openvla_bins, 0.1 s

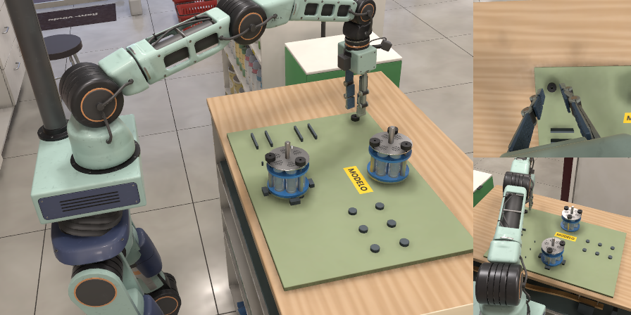R 334 -148 1541, 11 80 59, 44 49 -75, 39. Base. Camera 832, -7 -82 -56

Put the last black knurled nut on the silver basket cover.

129 130 129 127 126 125 73 128 128 128
